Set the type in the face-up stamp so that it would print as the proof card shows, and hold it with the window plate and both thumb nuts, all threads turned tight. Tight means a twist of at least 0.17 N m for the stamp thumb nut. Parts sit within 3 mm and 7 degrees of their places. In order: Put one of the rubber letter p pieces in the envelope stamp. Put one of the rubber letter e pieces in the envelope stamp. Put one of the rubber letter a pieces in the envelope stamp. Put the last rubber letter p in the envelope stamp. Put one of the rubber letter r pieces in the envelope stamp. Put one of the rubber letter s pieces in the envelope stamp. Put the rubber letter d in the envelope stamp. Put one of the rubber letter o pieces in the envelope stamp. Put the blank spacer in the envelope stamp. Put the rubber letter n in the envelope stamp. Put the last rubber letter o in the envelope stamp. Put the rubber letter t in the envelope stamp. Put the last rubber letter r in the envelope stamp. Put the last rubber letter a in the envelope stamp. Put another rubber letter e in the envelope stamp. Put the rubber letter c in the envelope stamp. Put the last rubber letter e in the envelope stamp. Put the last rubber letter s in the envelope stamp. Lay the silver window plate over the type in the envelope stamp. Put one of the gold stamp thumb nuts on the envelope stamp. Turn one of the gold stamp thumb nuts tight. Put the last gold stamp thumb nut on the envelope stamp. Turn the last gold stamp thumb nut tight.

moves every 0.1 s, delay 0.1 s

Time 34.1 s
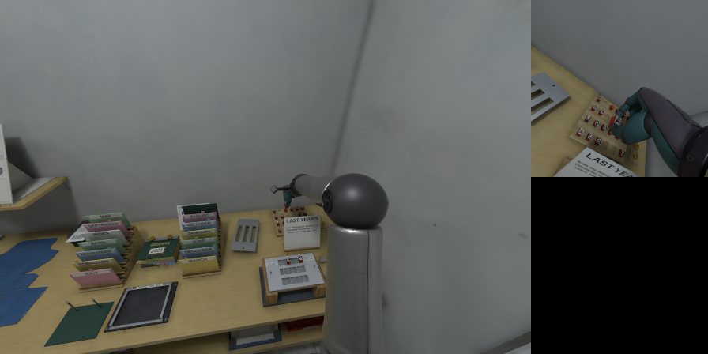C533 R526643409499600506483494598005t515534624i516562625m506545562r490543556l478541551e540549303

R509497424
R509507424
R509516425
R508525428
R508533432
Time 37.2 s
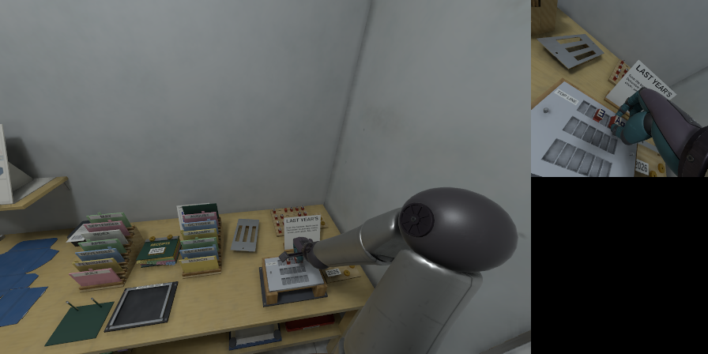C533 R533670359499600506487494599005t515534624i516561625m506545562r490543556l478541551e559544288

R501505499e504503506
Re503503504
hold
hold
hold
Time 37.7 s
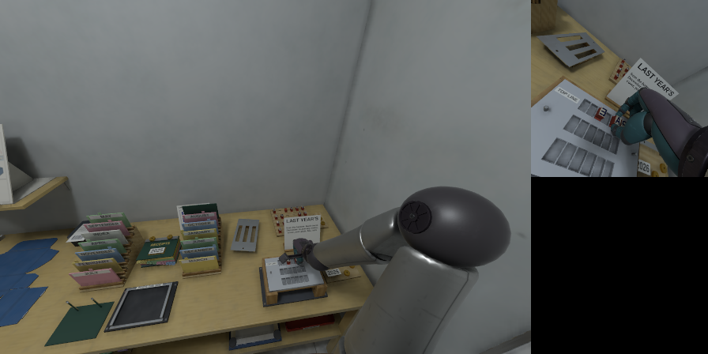C533 R533671359499600506487494599005t515534624i516561625m506545562r490543556l478541551e560545290

Rt501506498i500494498
Rt500499500i500499500
Rt500498500i500502500
Rt500497500i500503500
Ri500503500
hold
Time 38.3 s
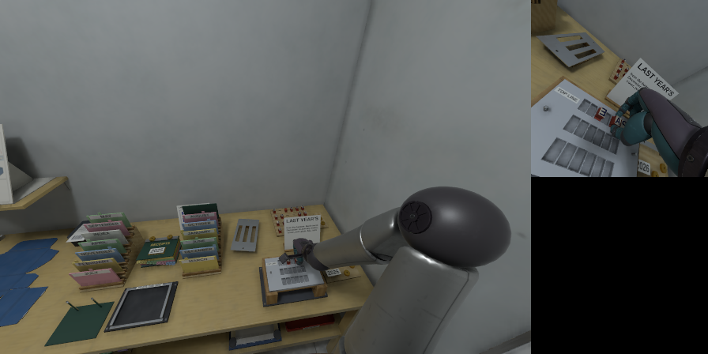C533 R533671359499600506487494599009t515530624i516564625m506545562r490543556l478541551e560545290

R500493499t500498500m500499505r500498503l500499501
R500482499t500498500m500498507r500498506l500498505
R501468505i499501500m500499508r500500505l500499504
R502458515499500499500t500498500m500500506r500500503l500499503
R503452528m500500505r500500502l500500502
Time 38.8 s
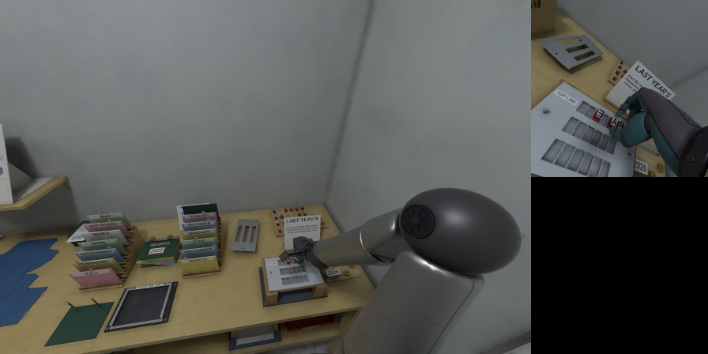C533 R533666360499600506487494599012t515528624i515566625m506543570r490542561l478540555e555542283

R504449540498499500500m500500502r500500502
R506450549498499500500m500500502r500500502l501500502
R509454555497499500500r500500502
R511462560497499499500l501500502
R514472564496499499500r500500502
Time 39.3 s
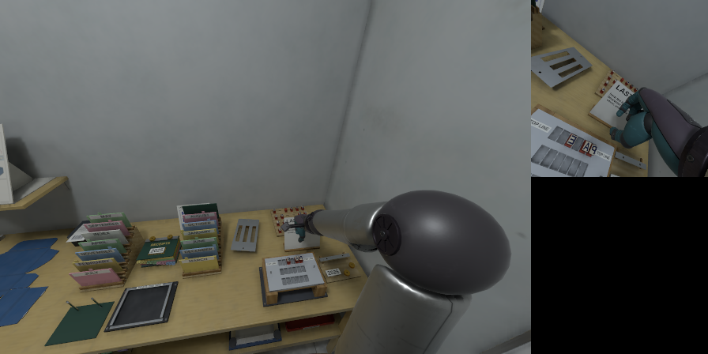C533 R535648376500600503485497599013t515527624i515567625m507543574r490541564l479539558e543540282

R516482567496499499500r500499501
R518491569495499499500r500499501
R519501569496499500500
R520510568496499500500
R521521564497499500500
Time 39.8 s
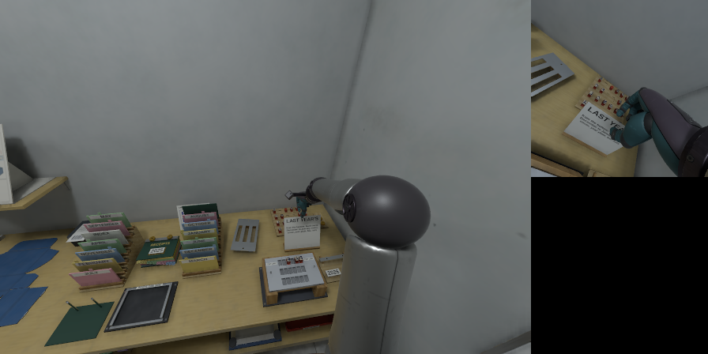C533 R540643402501600496484504599013t515527624i515567625m507543574r490540566l479540559e544548302

R521532559497499499500
R520543552498499499500
R519552543
R517558535499500500500
R516561529
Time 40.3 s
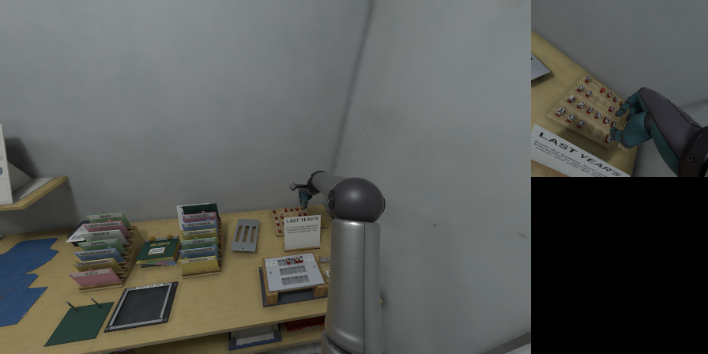C533 R548657423502600492483508598013t515527624i515567625m507543574r490540566l479540559e548566323

R514560523
R511557517
R507550510
R504541505
R502529502
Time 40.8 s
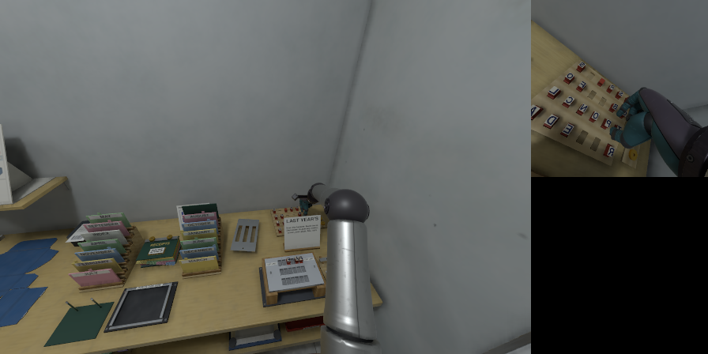C533 R552679431502600491483509598013t515527624i515567625m507543574r490540566l479540559e552581334

hold
R500507500
R500502499
hold
hold
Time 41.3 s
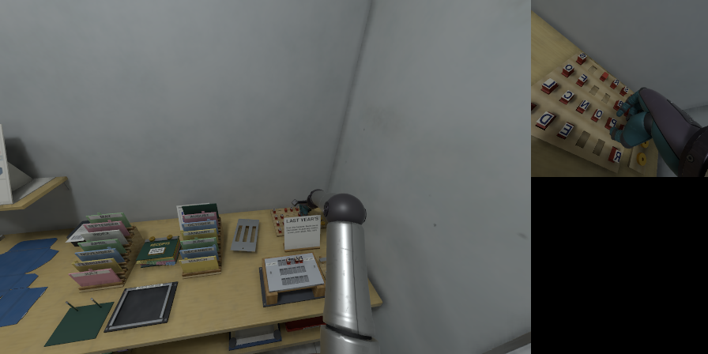C533 R552685432502600491483509598013t515527624i515567625m507543574r490540566l479540559e552584335

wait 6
R500503499
R501508498
R501511498
R501511499t500503500i500496500
R500508499
